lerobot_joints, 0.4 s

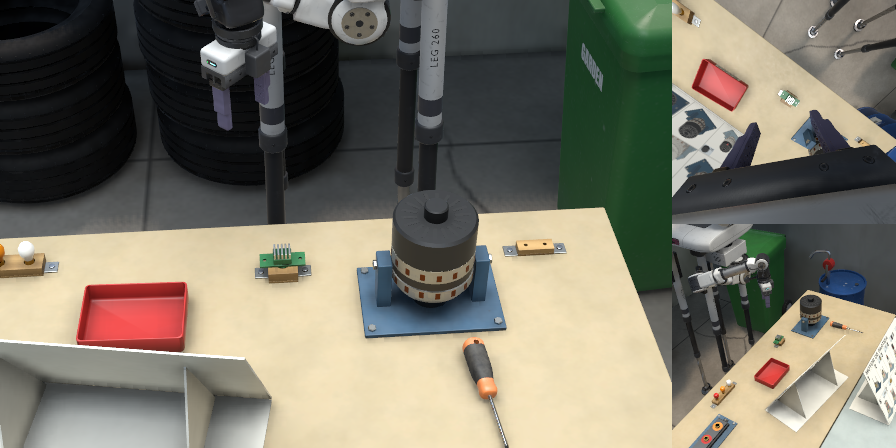R joints 93 109 -61 113 120 -108 -18, 563 -199 310, 0 0 -100, -73 68 0, 70. Torso joints 656. Base. Camera 1876 -158 1261, -74 5 -67, 8 100 0
{"j1.pos": 92.9, "j2.pos": 108.6, "j3.pos": -60.9, "j4.pos": 112.8, "j5.pos": 119.5, "j6.pos": -107.7, "j7.pos": -18.0, "grip.pos": 64, "t1.pos": 656.4, "forward.pos": 0.0, "left.pos": 0.0, "turn_left.pos": 0.0}

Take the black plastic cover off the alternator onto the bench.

{"j1.pos": 76.4, "j2.pos": 107.3, "j3.pos": -61.5, "j4.pos": 115.8, "j5.pos": 118.9, "j6.pos": -106.4, "j7.pos": -48.8, "grip.pos": 55, "t1.pos": 656.3, "forward.pos": -0.1, "left.pos": 0.1, "turn_left.pos": 0.0}
